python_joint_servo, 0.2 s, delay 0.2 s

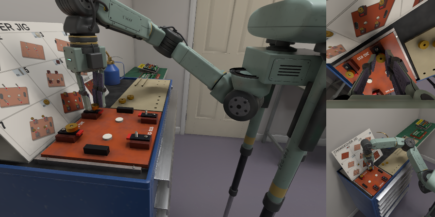R joints 32 118 -75 89 -62 104 95, 689 162 66, 0 0 -100, -51 -86 0, 23. Torso joints 574. Base. Camera 448 582 260, 9 -90 -43, -99 -11 3
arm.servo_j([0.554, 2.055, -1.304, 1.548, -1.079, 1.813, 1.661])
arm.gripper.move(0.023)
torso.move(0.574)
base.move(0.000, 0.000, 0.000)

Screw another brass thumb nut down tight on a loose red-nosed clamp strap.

arm.servo_j([0.568, 2.093, -1.337, 1.548, -1.038, 1.780, 2.583])
arm.gripper.move(0.014)
